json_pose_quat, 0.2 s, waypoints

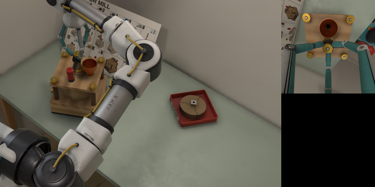R 560 119 263, 0 0 -100, -99 11 0, 26, tips 0 -20 200, 16 9 199, -17 10 199. Camera -316 -581 1272, 61 29 -74, 50 -86 7
{"arm": {"position": [0.560, 0.119, 0.263], "rotation": [0.001, 0.667, -0.745, -0.001], "gripper": 0.026, "thumb": [0.000, -0.020, 0.200], "index": [0.016, 0.009, 0.199], "middle": [-0.017, 0.010, 0.199]}}

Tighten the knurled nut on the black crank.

{"arm": {"position": [0.560, 0.120, 0.263], "rotation": [0.000, 0.394, -0.919, -0.002], "gripper": 0.008, "thumb": [0.000, -0.009, 0.197], "index": [0.006, 0.003, 0.196], "middle": [-0.008, 0.004, 0.196]}}
